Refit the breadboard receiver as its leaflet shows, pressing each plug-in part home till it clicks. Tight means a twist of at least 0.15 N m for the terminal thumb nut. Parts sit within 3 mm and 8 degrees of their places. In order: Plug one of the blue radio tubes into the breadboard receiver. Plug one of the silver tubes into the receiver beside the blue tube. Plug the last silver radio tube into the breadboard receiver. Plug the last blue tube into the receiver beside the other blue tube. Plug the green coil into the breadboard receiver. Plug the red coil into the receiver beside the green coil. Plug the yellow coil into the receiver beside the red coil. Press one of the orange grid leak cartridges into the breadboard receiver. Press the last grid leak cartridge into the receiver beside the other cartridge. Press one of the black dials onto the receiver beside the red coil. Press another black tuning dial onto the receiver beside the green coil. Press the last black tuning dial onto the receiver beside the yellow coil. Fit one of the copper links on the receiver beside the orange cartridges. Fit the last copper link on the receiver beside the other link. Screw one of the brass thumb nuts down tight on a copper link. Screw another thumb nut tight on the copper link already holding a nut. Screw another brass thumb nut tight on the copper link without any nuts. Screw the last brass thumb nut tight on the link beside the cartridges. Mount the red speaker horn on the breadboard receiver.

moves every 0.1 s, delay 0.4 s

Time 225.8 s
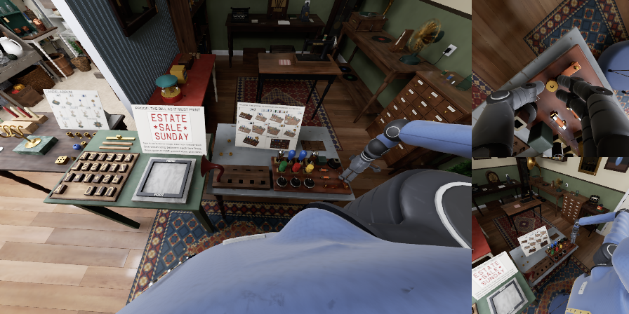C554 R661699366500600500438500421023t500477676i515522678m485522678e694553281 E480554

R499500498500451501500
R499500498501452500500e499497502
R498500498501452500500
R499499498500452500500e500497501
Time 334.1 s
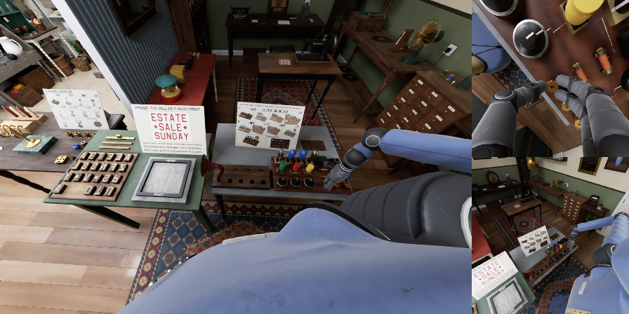C554 R631698351500600500560500580017t500481677i515521678m485521678e694561281 E480554

R500500499500452500500e500497500
R500500500500452500500e500498500
R501500501500452500500e500500499
R501500500500452500500
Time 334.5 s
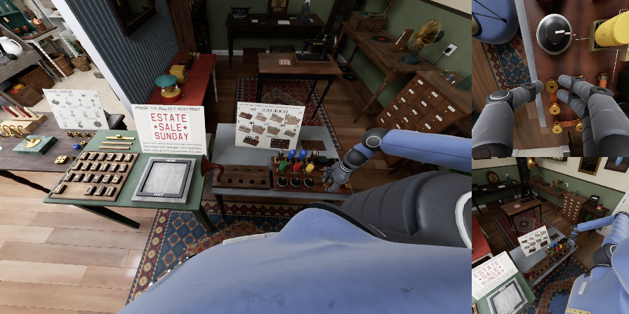C554 R631698351500600500513500599026t500475677i515524678m485524678e694559280 E480554

R500500500500452500500e500498500
R500500500500452500500
R500500501501452500500e500496500
R500500500500452500500e500497501
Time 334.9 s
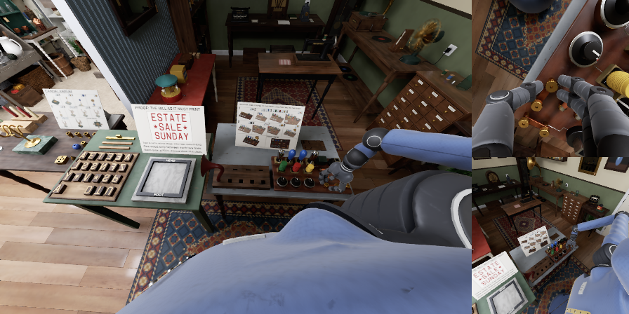C554 R631698351500600500445500584026t500475677i515523678m485524678e694558281 E480554

R499500500500452500500
R499500500500452500500e500498501
R498500500500452500500
R498500500501452500500e500499499
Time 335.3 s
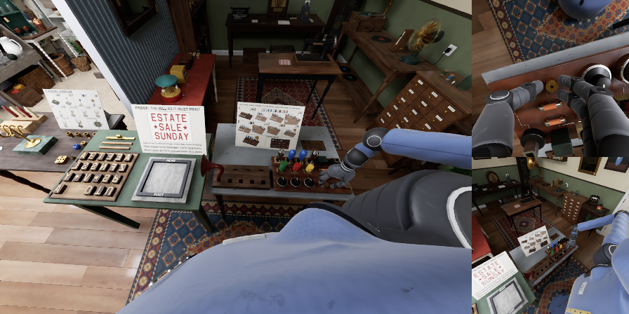C554 R632698352500600500404500528026t500475677i515523678m485524678e694557282 E480554

R498500499501452500500
R499500499500452500500
R499500499500452500500e499498502
R498500500500451500500
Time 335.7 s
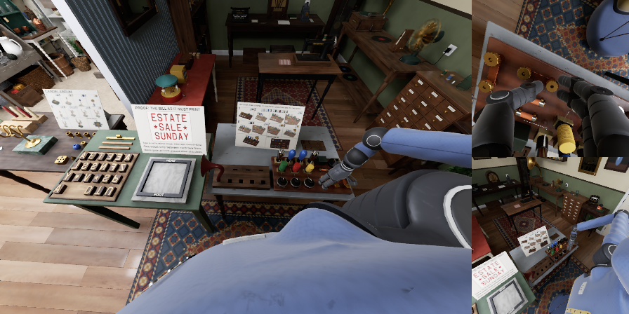C554 R631698352500600500409500458026t500475677i515523678m485524678e694555284 E480554

R498500500500450500500e501498501
R498500498500450500500
R498500499500450500500e500499501
R498500498500450500500
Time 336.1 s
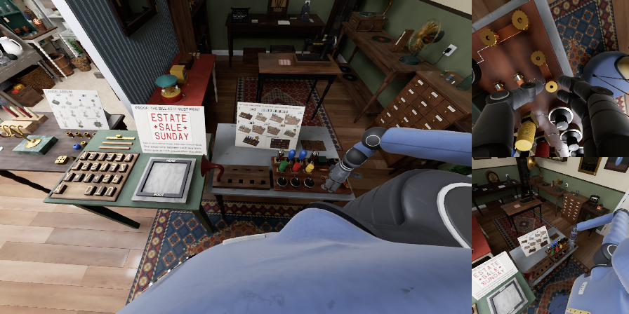C554 R631698352500600500458500409026t500475677i515523678m485524678e694554285 E480554

R499500499500450500500e500499500
R499500498500451500500
R499500498500452501500
R499500497500452500500e501499497
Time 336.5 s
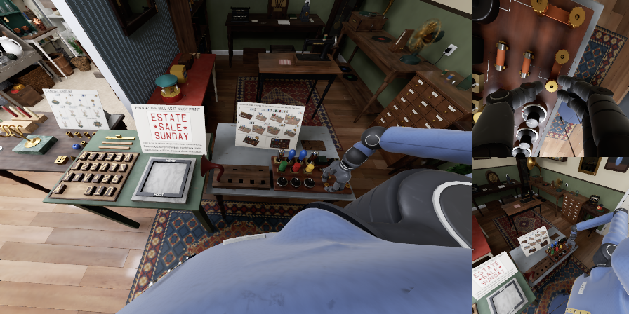C554 R631698352500600499530500405026t500475677i515523678m485524678e693553287 E480554

R499500498500452500500
R499500498500452500500
R500501497500452500500e502497497
R500500498500463501500
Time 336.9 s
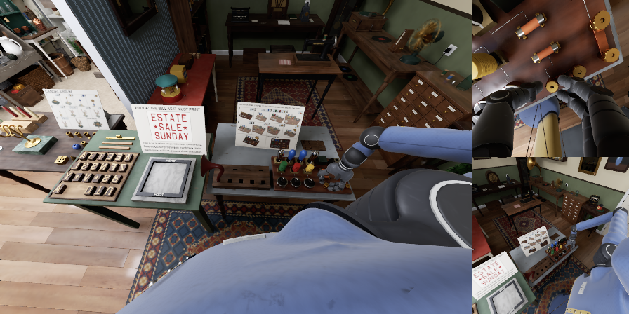C554 R630698352500600499586500449026t500475677i515523678m485524678e693552288 E480554

R499500498500482501500
R499500499500495500500
hold
hold
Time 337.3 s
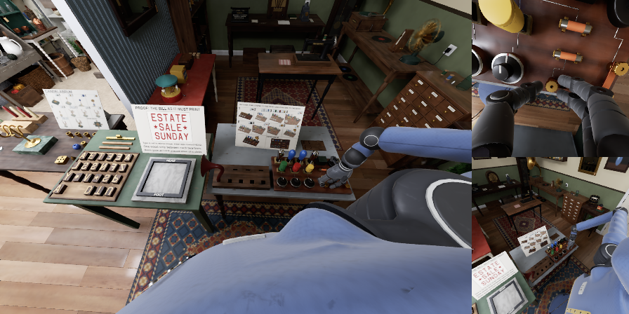C554 R630698351501600499598499518026t500475677i515523678m485524678e693551288 E480554

R499501498501502500500t500506500i500495500m500494500
R499501498501505500500
R499501499500521500500t500506500i500495500m500494500
R499500500500538500500t500506500i500495500m500494500e499504498
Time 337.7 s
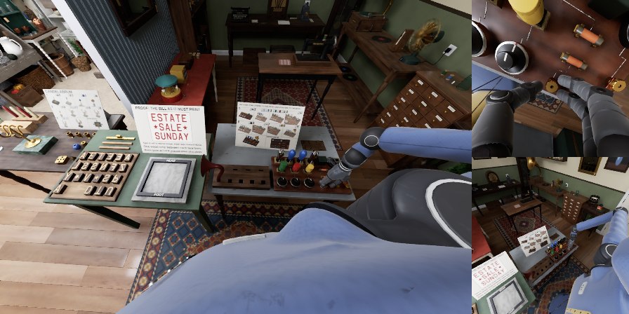C554 R630698351500600499594500534026t500475677i515523678m485524678e693551288 E480554

R499500500500546500500t500502500i500499500m500498500
R500500500500547500500t500504498i500498499m500497498
R500500500500548500500t500506497i500496498m500495497e499502498
R500500500500549499500t500507497
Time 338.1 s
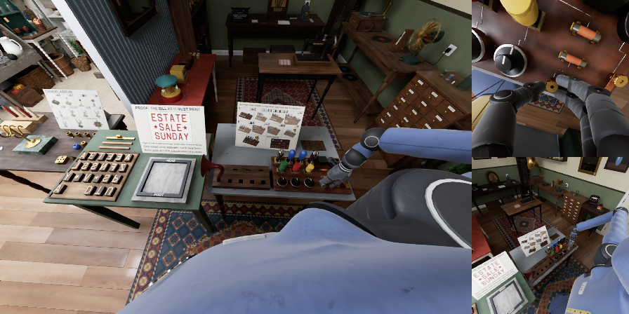C554 R630698351500600500598500521017t500480677i515519678m485519679e693551288 E480554

R500500500500550499500t500508497i500495498m500495498e501504496
R500500500500550500500
R501499500500550500500m500495499
R501499499500550500500e501502494
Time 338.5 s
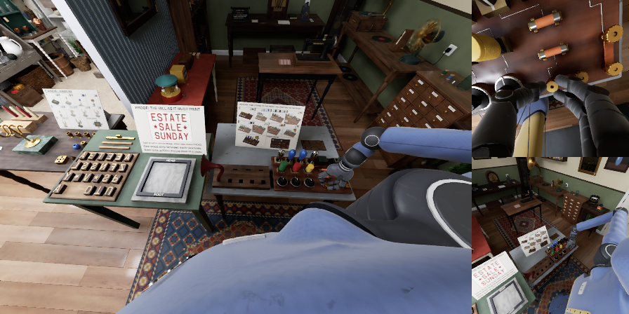C554 R630698352500600499588500453013t500482677i515518678m485517678e693552288 E480554

R500500499500550499500
R500500498500550499500e502503494
R500499498500550500500
R500499498500550500500e502503492
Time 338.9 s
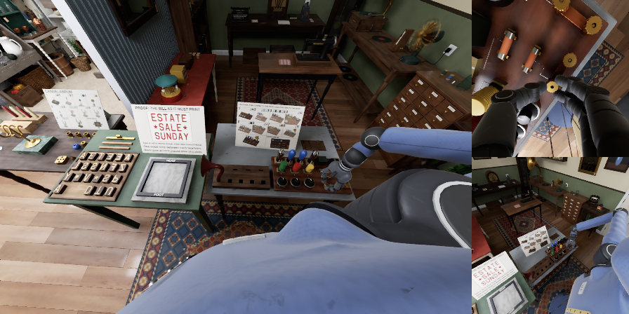C554 R630698352499600499534500406012t500482677i515517678m485516678e693553287 E480554

R500500498500550500500
R500500498500550500500e501504493
R500499497500550500500
R499499497500550500500e501503493
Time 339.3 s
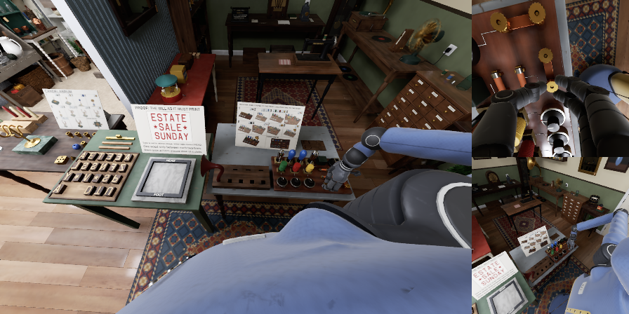C554 R631698352499600500462500407012t500482677i515517678m485516678e694554285 E480554

R499500497500550500500e500505494
R499500498500549500500
R499499498500548500500e500503496
R498499498500548500500e500504496
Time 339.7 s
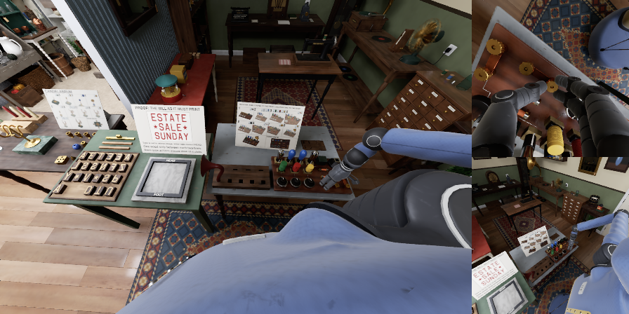C554 R631698352499600500410500457012t500482677i515517678m485516678e694555283 E480554

R498500498500548500500e500506495
R498500498500548500500
R498499498500548500500e500504496
R498499498500548500500
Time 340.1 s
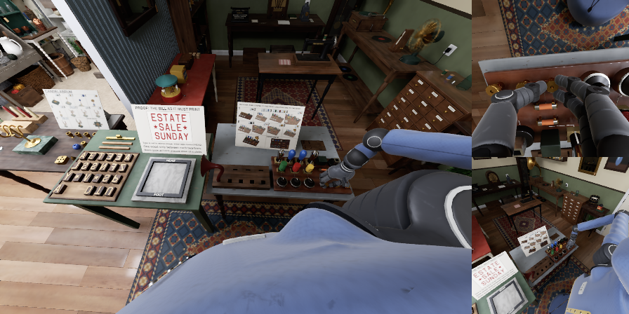C554 R632698352500600501404499528012t500482677i515517678m485516678e694556282 E480554

R498500499500548500500e500506496
R498500499500548500500
R498499499500548500500e500504497
R498499499500548500500
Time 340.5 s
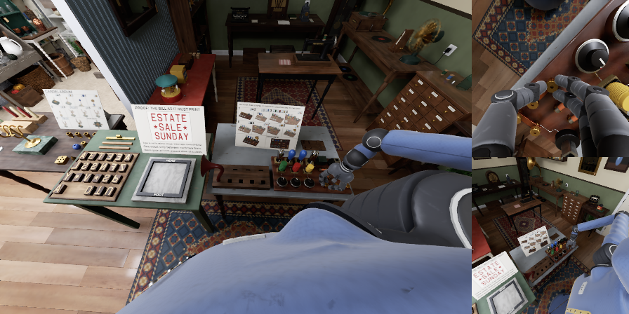C554 R631698351500600501445499584012t500482677i515517678m485516678e694558281 E480554

R498500500500547500500e500506496
R499500500500547500500
R499499500500534500500
R499499499500515500500
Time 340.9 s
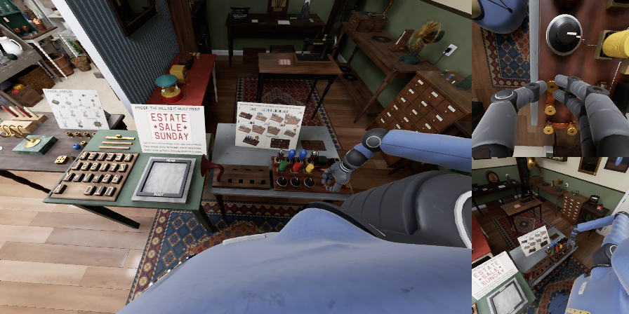C554 R631698351501600500513500599012t500482677i515517678m485516678e694559281 E480554

Rt500507497i500496499m500496498
Rt500505498i500497500m500497499
hold
Ri500497499
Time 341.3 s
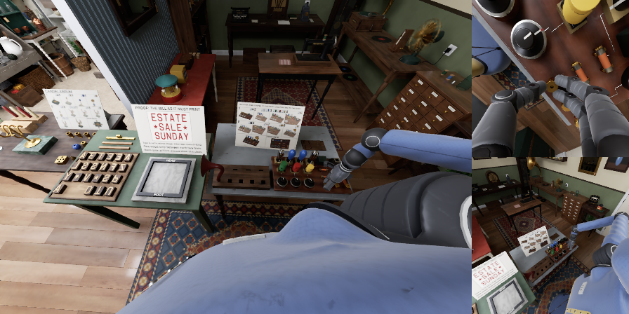C554 R631698351500600500569500573012t500482677i515517678m485516678e694561281 E480554

Rt500504499i500498499m500498499
R500499499t500501500i500499500m500499500
R500498499500497500500t500499500i500501500m500501500e500493502
R500499499500488500500t500498500i500503500m500503500e500489505
R500500499500478500500t500497500i500504500m500504500
R500500499501474500500t500496500i500504500m500504500
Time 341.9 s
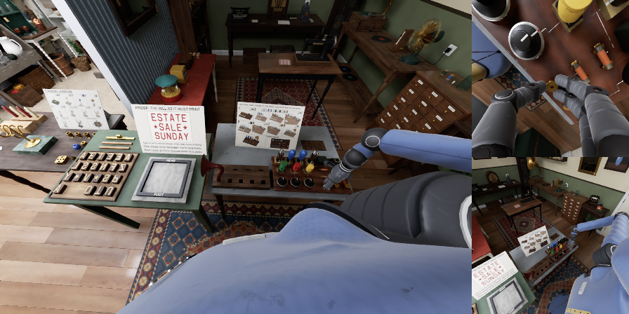C554 R631698351500600500570500571013t500482677i515518678m485517678e694561281 E480554

R500500498500471500500i500502500e501499497
R500500498500463500500m500502500
R500500500500455500500e501499498
R500500500500453500500
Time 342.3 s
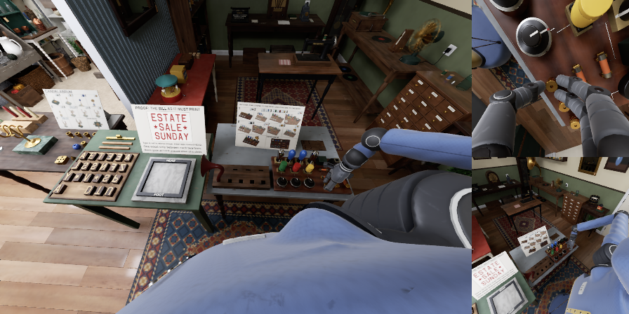C554 R631698351500600500553500585019t500479677i515521678m485520678e694557283 E480554

R500500499500452500500e501498498
R500500499500452500500
R501500500500452500500e501497499
R500500500500452500500
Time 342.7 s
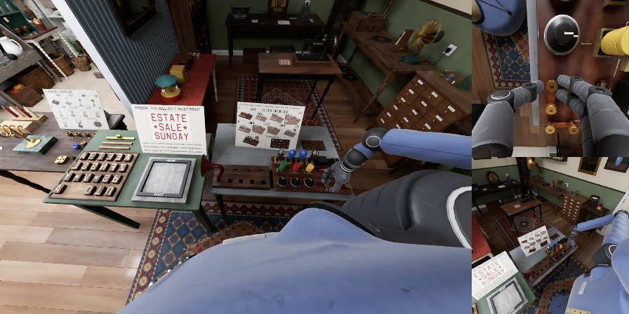C554 R631698351500600500499500600023t500476677i515522678m485522678e694557283 E480554

R500500500501452500500e499500498
R500500500500452500500
R500500500500452500500
R499500500500452500500e500499500
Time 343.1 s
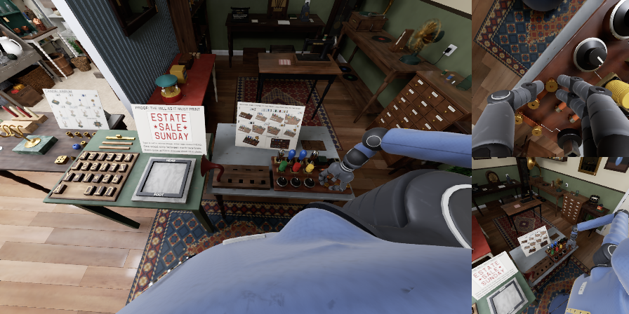C554 R631698351500600500434500575023t500476677i515522678m485522678e694555283 E480554

R499500500500452500500
R499500500500452500500
R499500500500452500500e501497500
R499500500500452500500
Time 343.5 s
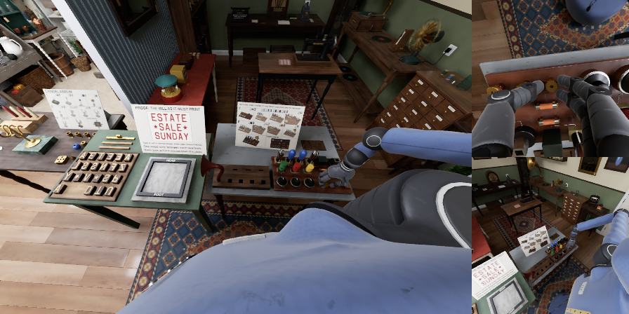C554 R632698352500600500401500514024t500476677i515522678m485522678e694554285 E480554

R498500500500452500500
R498500499500452500500e500498501
R498500500500452501500
R498500499500451501500e500500499
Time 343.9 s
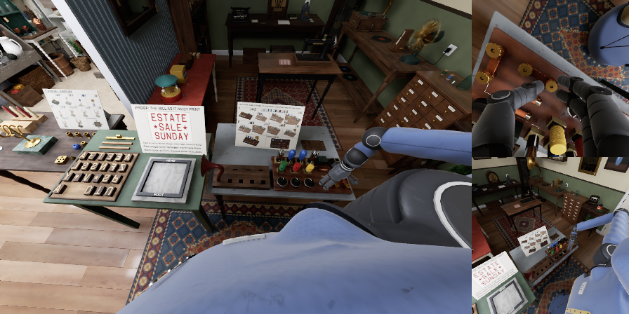C554 R631698352500600500416500446024t500476677i515522678m485522678e694553285 E480554

R498500499501450500500
R498500499501450500500
R499500498500450500500e500498500
R499500498500451500500
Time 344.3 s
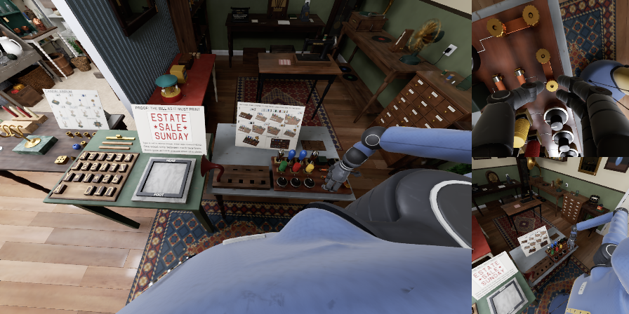C554 R631698352499600499472499404024t500476677i515522678m485522678e693552287 E480554

R499500498500452500500e500500499
R498500498500452500500
R499500498500452500500
R499500498500452500500e501499498
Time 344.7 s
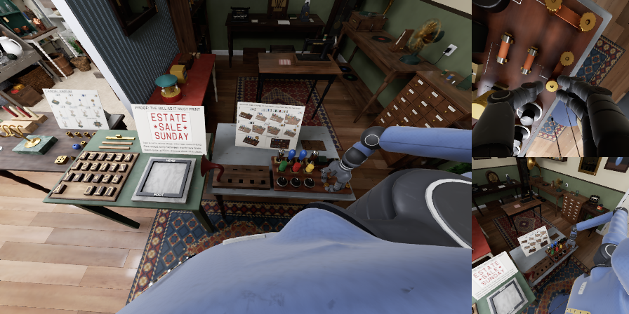C554 R630698352500600499544500410024t500476677i515522678m485522678e693551288 E480554

R499500497500452500500
R499500497500452501500
R500500497500452500500
R500500499500464500500e501500497
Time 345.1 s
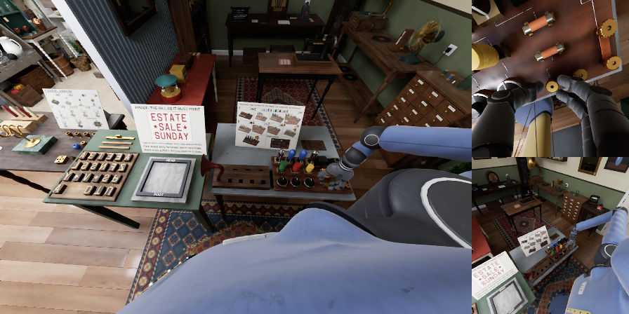C554 R630698352500600499592499460024t500476677i515522678m485522678e693550289 E480554

R499500499500483500500
R499500499
hold
Rt500502500i500498500m500498500
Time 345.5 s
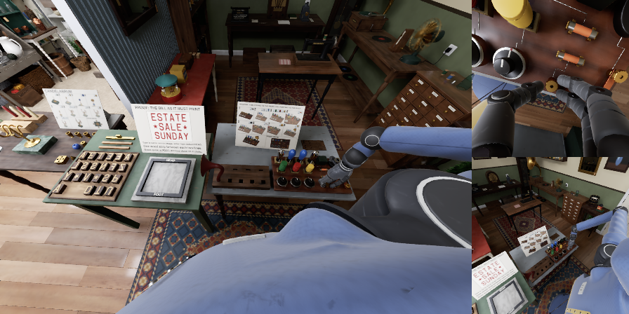C554 R630697351501600500596499528024t500476677i515522678m485522678e693549289 E480554

Rt500506500i500494500m500494500
R499501499500502500500
R499501499500514500500t500506500i500494500m500494500
R499501500501532500500t500503499i500498499m500498499
R499501500501544500500t500505497i500496498m500496498
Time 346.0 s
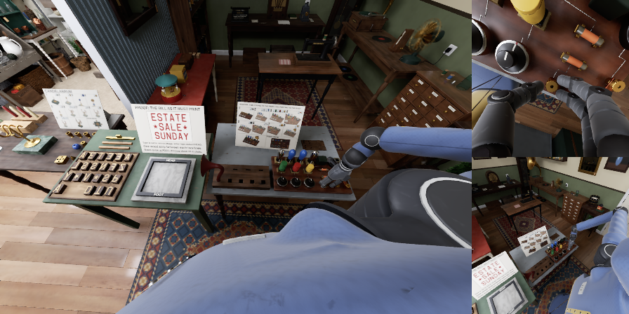C554 R630698351500600499594500535022t500477677i515521678m485521678e693550289 E480554

R499501500500548500500t500508496i500495497m500494497e501502497
R500500500500548500500t500507497
R500500500500549500500e501502496
R500500500500550500500t500507498i500495499
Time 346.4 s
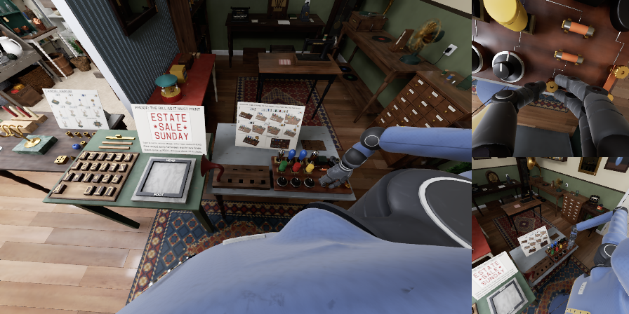C554 R630698352500600500600500505014t500481677i515517678m485518679e693550289 E480554

R500499500500550499500e501504496
R500499499500550499500
R500500499500550500500
R500500499500550500500e501501496
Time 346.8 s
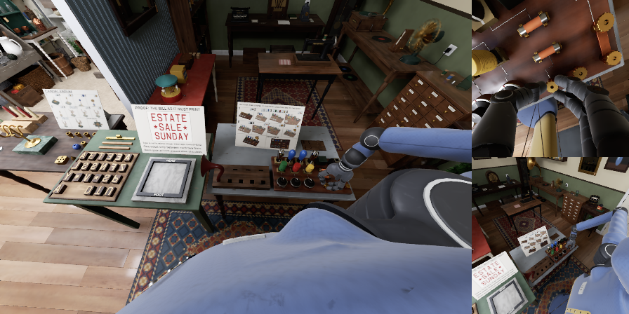C554 R630698352500600500578500438012t500482676i515517677m485517678e693551289 E480554

R500500499500550500500
R500500498500550500500e500503495
R500500498500550500500
R500500498500550500500e501502494
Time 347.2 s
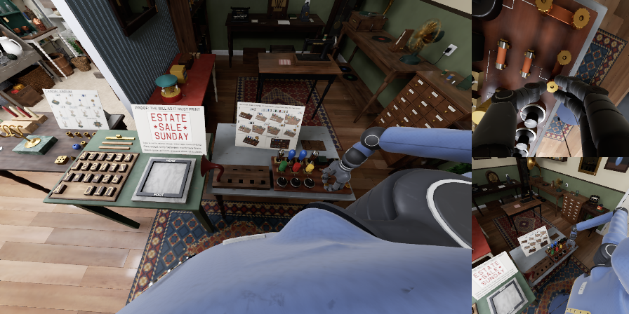C554 R631698352500600500516500401012t500482677i515517678m485517678e693551288 E480554

R499500498500550500500
R499500498500550499500e502503495
R499500498500550500500
R499500498500550500500e501504494
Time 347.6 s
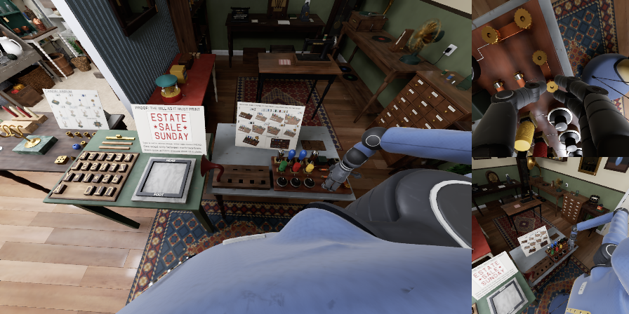C554 R631698352499600500446500416012t500482677i515516678m485517678e693552286 E480554

R499500498500550500500
R499500498500548500500e500503496
R499499498500547500500
R498500498500548500500e501505494
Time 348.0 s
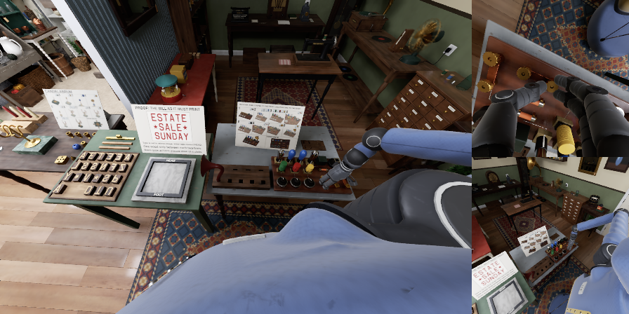C554 R632698352500600500403500475012t500482677i515516678m485516678e694553285 E480554

R498500498500548500500
R498499499500548500500
R498500499500548500500e500502498
R498500499500548500500
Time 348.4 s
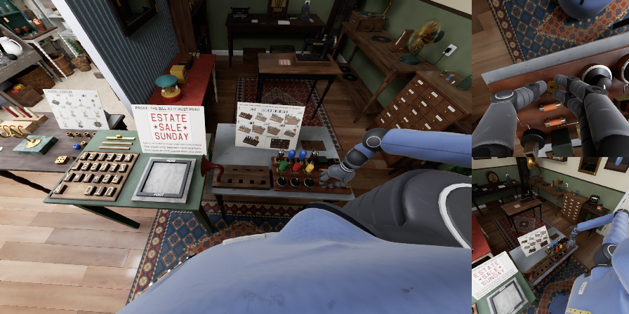C554 R631698351500600500410500544012t500482677i515516678m485516678e694554284 E480554

R498499499500547500500e501505494
R499500499500547500500
R499500499500548500500e500504496
R499500499500548499500
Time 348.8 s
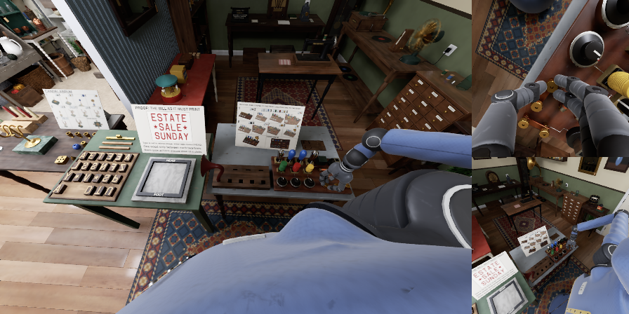C554 R631698351500600500461500592012t500482677i515516678m485516678e694555283 E480554

R499500499500547499500e500504497
R499500499500540500500
R499500499500523500500
hold
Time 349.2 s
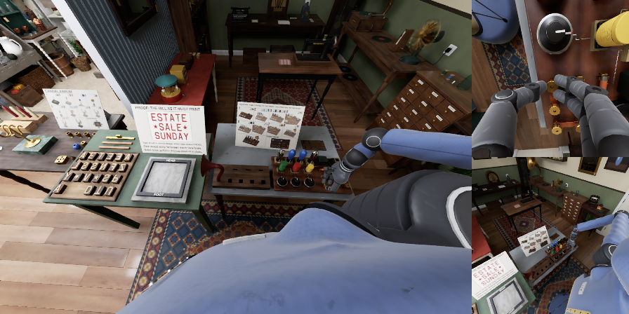C554 R631698351500600500530500595012t500482677i515516678m485516678e694557283 E480554

Rt500506497i500496498m500497499
Rt500506498i500497499
R500499499t500503499i500498499m500498500
Rt500501500i500499500m500499500
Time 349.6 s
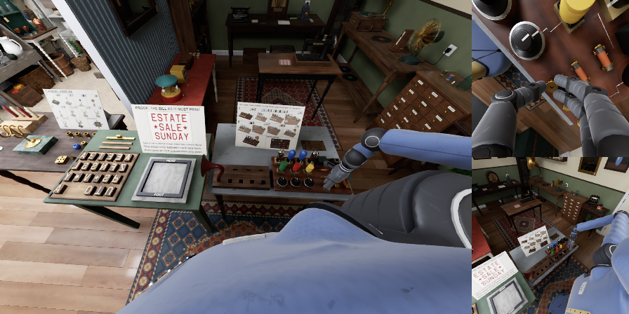C554 R631699351500600499569500572012t500482677i515516678m485516678e694558283 E480554

R500498499501496500500t500499500i500501500m500501500e500493500
R500499499501486500500t500498500i500503500m500502500
R500499498500477500500t500497500i500504500m500504500
R500500499500474500500t500496500i500504500m500505500
R500500499500470500500m500503500
R500500499500461500500e500499499
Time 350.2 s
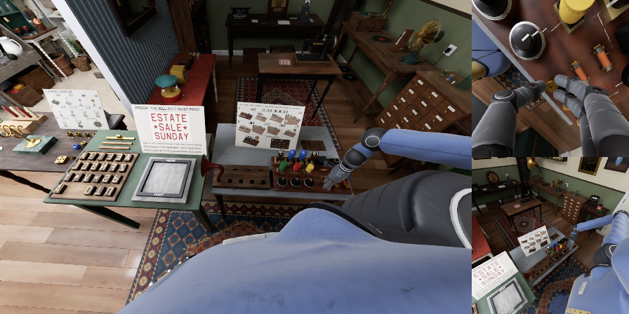C554 R631698351500600500567500574014t500480677i515517678m485517678e694557283 E480554

R500500498500454500500
R500500499500452500500e501500497
R500500499500451500500t500500499
R500500499500451500500
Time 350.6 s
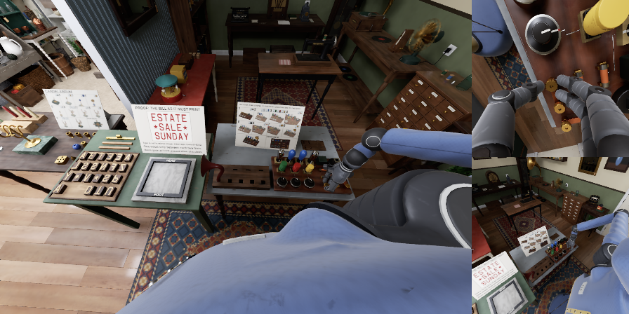C554 R631698351500600500535500594022t500477677i515521678m485521678e694554284 E480554

R500500500500451500500e500498500
R500500500500451500500
R500500500500451500500
R500500500500451500500e500498500
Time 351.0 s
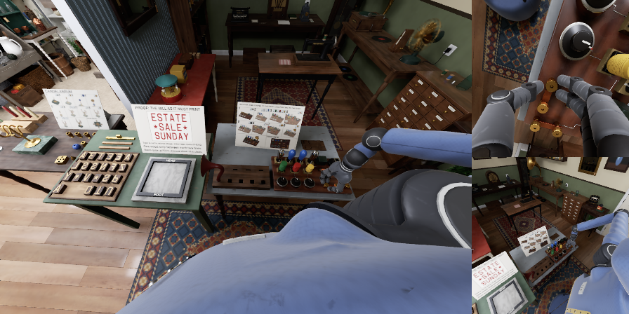C554 R631698351500600500467500594023t500476677i515522678m485522678e694554284 E480554

R499500500500451500500
R499500501500451501500
R499501500500451500500e500500500
R499500500501451500500
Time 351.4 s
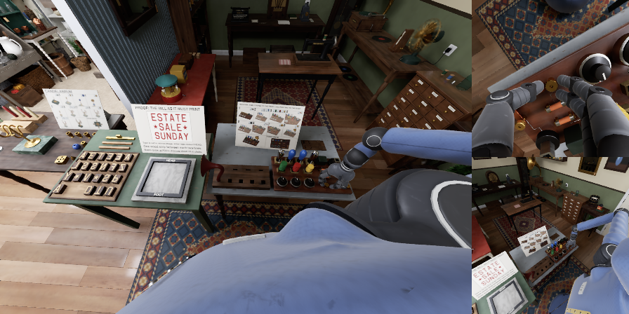C554 R631698351500600500413500549023t500476676i515522678m485522678e694552286 E480554

R499500500501451500500
R499500499500451500500
R499500500500451500500e499499501
R498500500500451500500
